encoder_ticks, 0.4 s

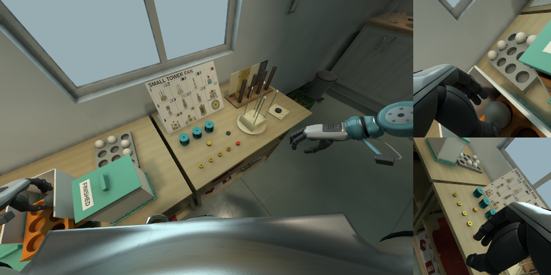R joints 1 104 -26 119 129 -31 -63, 340 -353 253, 3 2 -100, 51 86 3, 25, tips 15 27 125, 21 67 125, 5 67 125. L joints -25 19 56 123 46 -80 -13, 240 534 182, 0 0 -100, -95 -31 0, 45, tips 15 -17 125, 21 -76 126, 4 -76 125. Torso joints 409. Base. Head -3 55. Camera 110 -4 675, 57 -3 -82, -5 -100 0
2065,3229,1753,3406,3517,1693,1333,25,15,27,125,21,67,125,5,67,125,1768,2266,2686,3446,2574,1138,1903,45,15,-17,125,21,-76,126,4,-76,125,409,0,0,2048,2013,2672

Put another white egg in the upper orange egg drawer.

2064,3228,1754,3405,3516,1693,1333,26,15,26,124,21,67,125,5,67,125,1803,2341,2669,3465,2600,1075,1948,44,15,-16,125,21,-77,126,4,-76,125,409,0,0,2048,2013,2672
